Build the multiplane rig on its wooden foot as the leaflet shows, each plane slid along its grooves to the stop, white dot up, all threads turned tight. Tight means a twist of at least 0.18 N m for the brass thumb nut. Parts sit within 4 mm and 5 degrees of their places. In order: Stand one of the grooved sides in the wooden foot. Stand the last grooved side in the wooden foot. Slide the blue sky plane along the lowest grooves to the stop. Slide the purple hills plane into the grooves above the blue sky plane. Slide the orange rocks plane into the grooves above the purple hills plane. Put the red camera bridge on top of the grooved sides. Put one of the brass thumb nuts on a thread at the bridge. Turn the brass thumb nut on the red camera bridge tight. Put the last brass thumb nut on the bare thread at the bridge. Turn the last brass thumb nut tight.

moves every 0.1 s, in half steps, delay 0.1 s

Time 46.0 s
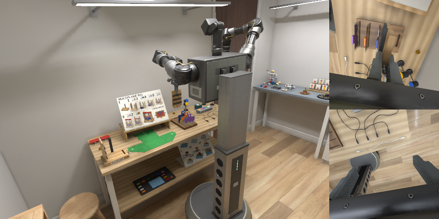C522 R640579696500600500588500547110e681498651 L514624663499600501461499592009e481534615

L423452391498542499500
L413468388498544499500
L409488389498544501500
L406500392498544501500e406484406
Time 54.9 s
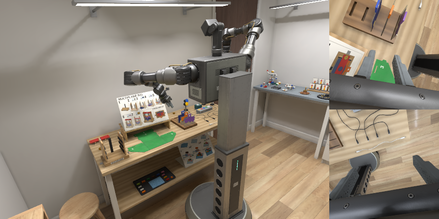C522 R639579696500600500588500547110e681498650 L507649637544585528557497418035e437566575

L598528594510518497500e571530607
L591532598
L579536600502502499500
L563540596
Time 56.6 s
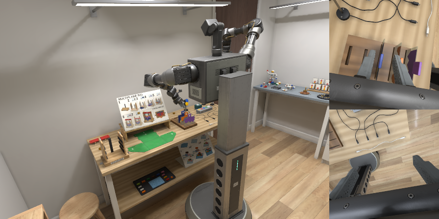C522 R639579696500600500588500547110e681498650 L532667669548584527550500413035e465581605

L498558501
L500552500
L499546498
L499536498
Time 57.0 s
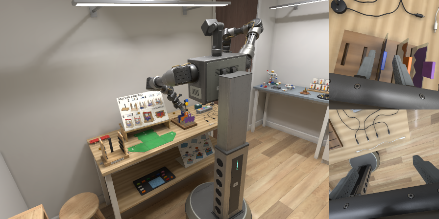C522 R639579696500600500588500547110e681498650 L532678669547584527550500413035e468588605

L500522500
hold
hold
hold
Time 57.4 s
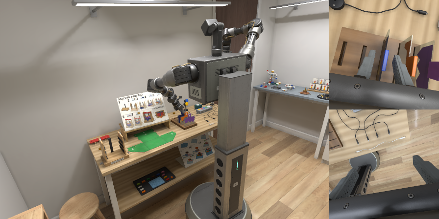C522 R639579696500600500588500547110e681498650 L532681669547584527550500413035e470590605

L500498500500500500464
hold
hold
L499500498
hold
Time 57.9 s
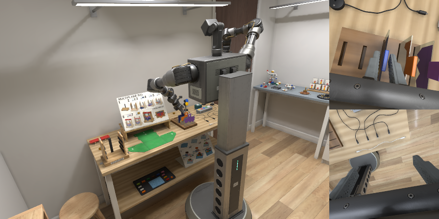C522 R639579696500600500588500547110e681498650 L532681669547584527550500413006e469590605

hold
L500498500
L500482500
L500462500
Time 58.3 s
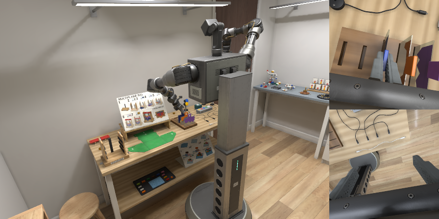C522 R639579696500600500588500547110e681498650 L532680669547584527550500413006e469589605

L498440499
L494422495501498498500
L486398487503494495500
L477382478505490490500
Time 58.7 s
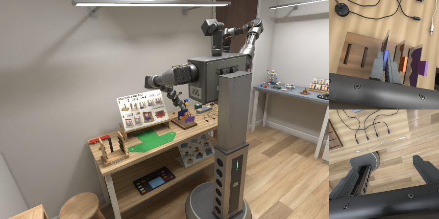C522 R640579696500600500588500547110e681498650 L531666668548583529552500414006e463581603

L465376460508482483500
L455386444512474476500e398466399
L442412423516468470500e391496363
L435444406520464467500e400526335
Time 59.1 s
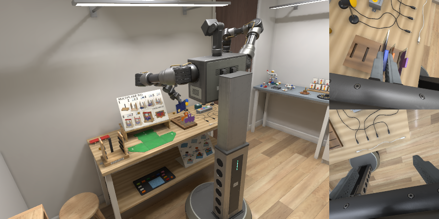C522 R639579696500600500588500547110e681498650 L522644659552573543564499424006e444574586

L431480393521460465500e416556310
L431502391522458462500e439568297
L431518391522458462500e464566298
L431526391522458462500
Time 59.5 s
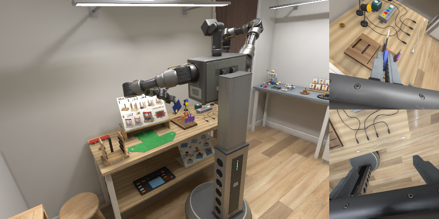C522 R639578696500600500588500547110e681498650 L511641640553556564580492440006e433582558

L430532389523458464500
L430532389523458464500
L431530385522458467500
L429528383522456467500
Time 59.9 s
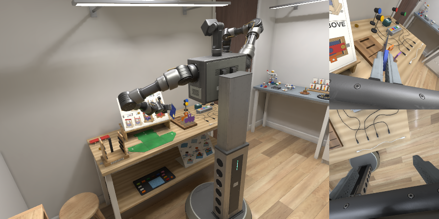C522 R639578696500600500588500547110e681498650 L496647617542530586590476464006e433591517

L430524381523456464500
L429520379523456464500
L431516376523458464500e533530442
L430512374523458466500
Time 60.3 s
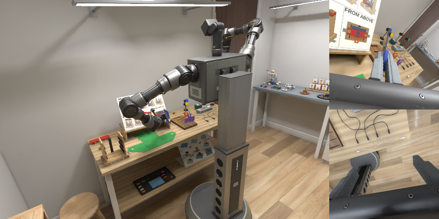C522 R639578696500600500588500547110e681498650 L482650594520510598589457486006e439595501

L432508374523458466500e547542439
L433506376522458467500e559542424
L440504388518462470500e563534421
L449504404517468474500e568526418
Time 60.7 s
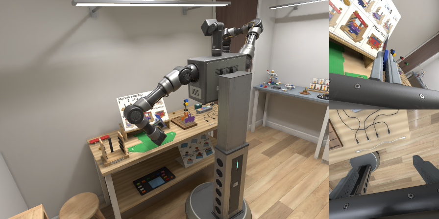C522 R639578696500600500588500547110e681498650 L469651571494494600579439502006e448602488

L452506412516470475500e574520412
L446506407516470475500e589514403
L439508397517466472500e601510404
L431510385518462470500e611510409
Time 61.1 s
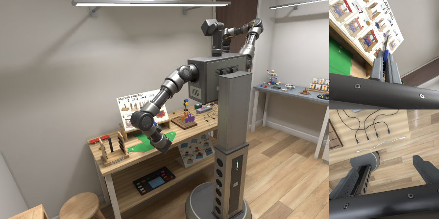C522 R639579696500600500588500547110e681498650 L460652557475487596568427508006e459604476

L426514376519458465500e618512420
L421518373519456465500e626512430
L419524373519456465500e629514442
L416532375519456465500e631522458
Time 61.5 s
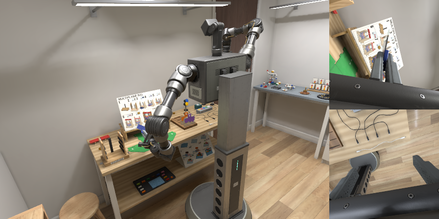C522 R639578696500600500588500547110e681498650 L443655531445484582544411512006e487607458

L414542377519456463500e612528478
L414558383520456463500e582538501
L415578394520456463500
L419596413517460466500
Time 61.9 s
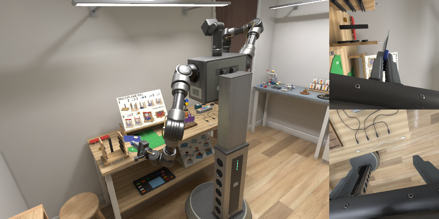C522 R640579696500600500588500547110e681498650 L427665509422489561519402507006e503614457

L424612432514466471500
L432620459510472476500
L437618485508480483500
L450592506503488489500
